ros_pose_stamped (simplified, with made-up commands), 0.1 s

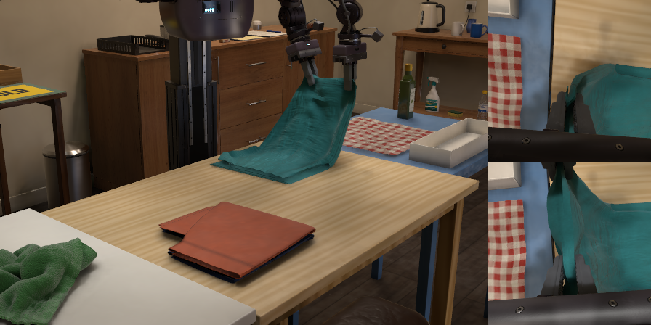R 463 150 218, 39 14 -91, 33 -94 0, 14. L 584 194 219, 5 2 -100, 33 -94 0, 9. Base. Camera 2067 -993 582, -83 47 -30, 49 87 -1
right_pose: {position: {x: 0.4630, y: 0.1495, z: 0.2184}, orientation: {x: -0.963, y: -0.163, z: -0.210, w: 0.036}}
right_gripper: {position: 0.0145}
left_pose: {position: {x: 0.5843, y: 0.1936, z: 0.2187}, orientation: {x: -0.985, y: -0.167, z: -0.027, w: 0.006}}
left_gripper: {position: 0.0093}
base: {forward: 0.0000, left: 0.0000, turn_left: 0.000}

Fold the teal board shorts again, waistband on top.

right_pose: {position: {x: 0.4630, y: 0.1489, z: 0.2188}, orientation: {x: -0.963, y: -0.163, z: -0.210, w: 0.036}}
right_gripper: {position: 0.0096}
left_pose: {position: {x: 0.5845, y: 0.1930, z: 0.2189}, orientation: {x: -0.985, y: -0.167, z: -0.028, w: 0.006}}
left_gripper: {position: 0.0073}
base: {forward: -0.0002, left: 0.0017, turn_left: 0.000}
